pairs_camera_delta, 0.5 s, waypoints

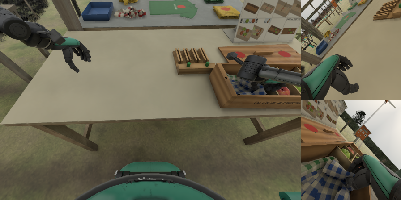R 470 -58 499, 39 50 77, 88 -46 -14, 16, tips 15 31 124, 21 63 125, 4 63 125, -12 63 121, -28 65 109. L -288 -152 487, 0 56 83, -31 79 -53, 56, tips 15 -11 124, 21 -82 125, 4 -82 125, -13 -83 122, -28 -85 109. Base. Head 0 49. Camera 452, 0 -55 -83

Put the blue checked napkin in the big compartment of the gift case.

R: position x=+0 y=-4 z=-4 rotation rx=+0.0 ry=-0.1 rz=+0.3 grip=+8 thumb thumb_x=+0 thumb_y=-4 thumb_z=+0 index index_x=+0 index_y=+4 index_z=+0 middle middle_x=+0 middle_y=+4 middle_z=+0 ring ring_x=+0 ring_y=+4 ring_z=+0 little little_x=+0 little_y=+4 little_z=+0 | L: position x=+0 y=+0 z=+0 grip=+1 thumb thumb_x=+0 thumb_y=+0 thumb_z=+0 index index_x=+0 index_y=+1 index_z=+0 middle middle_x=+0 middle_y=+0 middle_z=+0 ring ring_x=+0 ring_y=+1 ring_z=+0 little little_x=+0 little_y=+0 little_z=+0 | base forward=+0 left=+0 turn_left=+0.0
